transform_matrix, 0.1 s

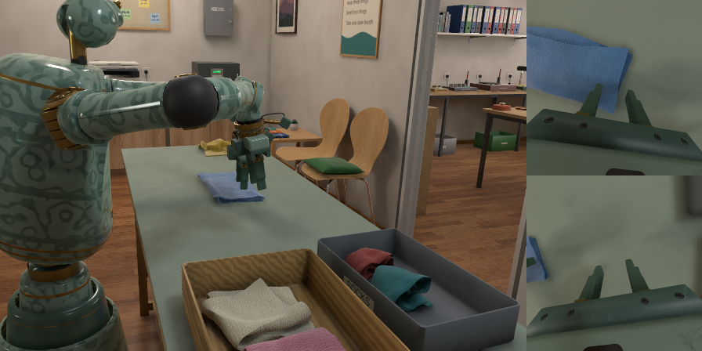R 494 -236 142, 17 3 -98, 2 -100 -2, 41. L 531 22 64, 1 16 -99, -4 -99 -16, 43. Base. Camera 148 -1268 469, 32 91 -28, 95 -32 2
right matrix: 0.985 0.022 0.172 0.494 0.018 -0.999 0.026 -0.236 0.172 -0.022 -0.985 0.142; gripper: 0.041
left matrix: 0.999 -0.041 0.014 0.531 -0.042 -0.986 0.160 0.022 0.007 -0.161 -0.987 0.064; gripper: 0.043
base: 0.000 0.000 0.000

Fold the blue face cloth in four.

right matrix: 0.985 0.024 0.172 0.494 0.019 -0.999 0.026 -0.236 0.172 -0.022 -0.985 0.142
left matrix: 0.999 -0.041 0.010 0.530 -0.042 -0.988 0.150 0.026 0.004 -0.150 -0.989 0.038
